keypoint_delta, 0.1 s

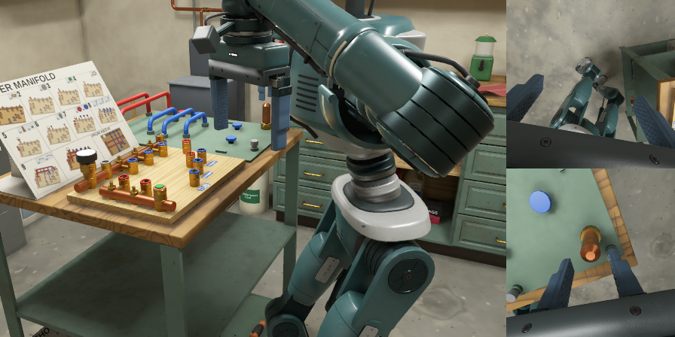R 44 411 1633, 0 100 0, 58 0 82, 44. L -8 213 648, 0 100 -1, -67 0 74, 110. Base. Camera 1399, 0 39 92, 100 0 0

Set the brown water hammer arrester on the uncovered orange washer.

R500521500 L500500500 B500500500
